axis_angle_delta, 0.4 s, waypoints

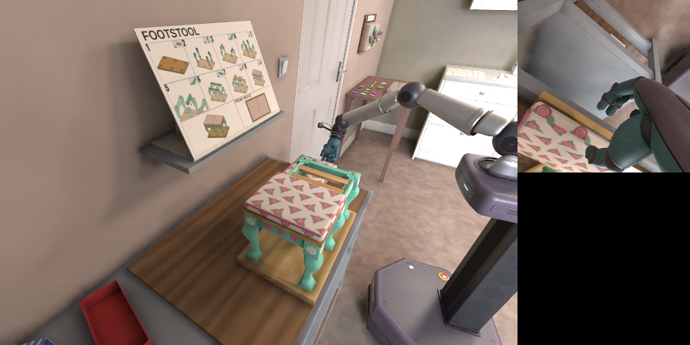R 642 -169 29, 21 97 -12, -3 -12 -99, 50, tips 15 14 124, 24 79 125, 7 80 125, -10 40 66, -22 39 60. Base. Camera 537 942 659, 30 -78 -55, -93 -37 1

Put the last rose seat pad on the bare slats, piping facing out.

position: 1.0 4.0 0.1; rotation: -0.34 -0.94 0.10 0.3; gripper: 5.0; thumb: 0.0 0.0 0.0; index: 0.0 0.0 0.0; middle: 0.0 0.0 -0.1; ring: 0.0 0.0 0.0; little: 0.0 0.0 0.0
base: 0.0 0.0 0.0
